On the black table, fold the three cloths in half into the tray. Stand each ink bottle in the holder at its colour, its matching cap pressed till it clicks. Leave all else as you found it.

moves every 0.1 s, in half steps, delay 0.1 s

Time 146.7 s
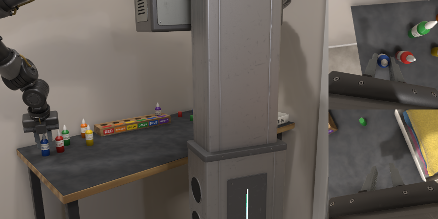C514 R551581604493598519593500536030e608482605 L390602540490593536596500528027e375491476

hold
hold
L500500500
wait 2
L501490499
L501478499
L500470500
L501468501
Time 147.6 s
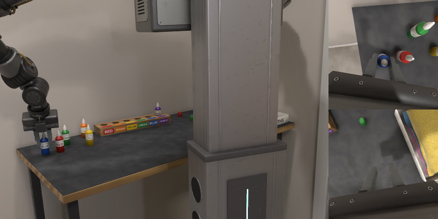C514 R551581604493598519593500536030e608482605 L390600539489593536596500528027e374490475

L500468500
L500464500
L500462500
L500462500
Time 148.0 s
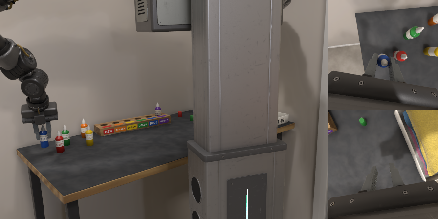C514 R551581604493598519593500536030e608482605 L391593540490593536596500528027e373486473

L501460501
L504458504
L512454511
L518452519
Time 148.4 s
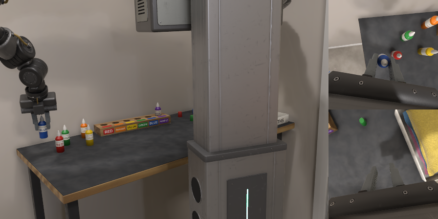C514 R551581604493598519593500536030e608482605 L391584540489593536596500528027e372481471

L524454524
L527460530500502500500
L531476531e499500537
L533490533
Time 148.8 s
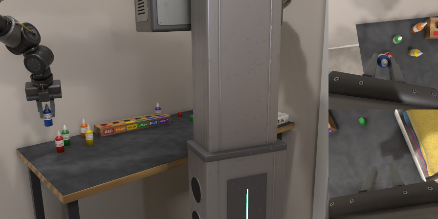C514 R551581604493598519593500536030e608482605 L395575545490593536596500528027e372479473

L531496534
L534500534500502500500
L536500535
L538500538
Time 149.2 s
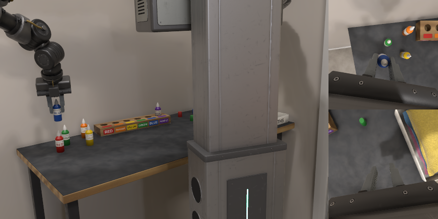C514 R551581604493598519593500536030e608482605 L402574551490593536596500527027e372482482

L540500542
L543500545500502500500
L543500545
L546502545
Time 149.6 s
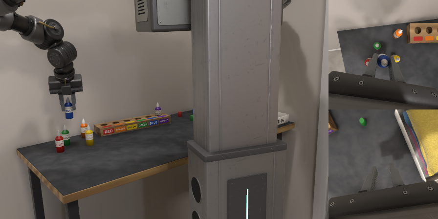C514 R551581604493598519593500536030e608482605 L410574560490593536596500526027e375486494

L549502547500502500500
L549500550
L547500549e530506574
L550500552500502500500e534508572
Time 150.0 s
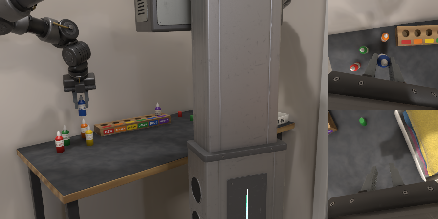C514 R551581604493598519593500536030e608482605 L420574570491593536597500525027e380490507

L550502552e536510568
L552502550
L550502552500502500500
L550502552
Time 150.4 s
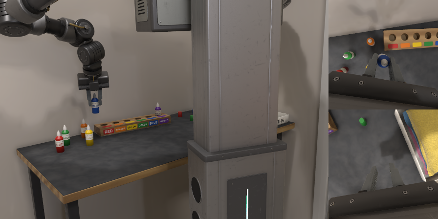C514 R551581604493598519593500536030e608482605 L431575580491593536597500524027e387492522

L550502552
L549500550
L549500550500502500500
L547502549
